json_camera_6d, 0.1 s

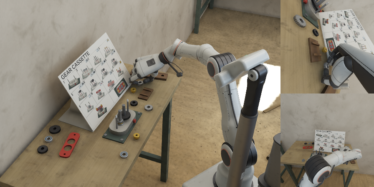R -4 -55 2081, -30 49 82, -90 13 -41, 14, tips 24 41 154, 25 90 156, 9 62 101, -14 58 90, -30 56 82. Base. Camera 1246, -1 -79 -62
{"arm": {"position": [-0.004, -0.055, 2.081], "rotation": [0.303, 0.863, -0.404, -0.905, 0.128, -0.406], "gripper": 0.014, "thumb": [0.024, 0.041, 0.154], "index": [0.025, 0.090, 0.156], "middle": [0.009, 0.062, 0.101], "ring": [-0.014, 0.058, 0.090], "little": [-0.030, 0.056, 0.082]}, "base": [0.000, 0.000, 0.000]}

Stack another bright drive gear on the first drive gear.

{"arm": {"position": [-0.004, -0.055, 2.081], "rotation": [0.303, 0.863, -0.404, -0.905, 0.128, -0.406], "gripper": 0.000, "thumb": [0.025, 0.046, 0.152], "index": [0.026, 0.084, 0.154], "middle": [0.009, 0.062, 0.099], "ring": [-0.014, 0.058, 0.089], "little": [-0.030, 0.056, 0.080]}, "base": [0.000, 0.000, 0.000]}
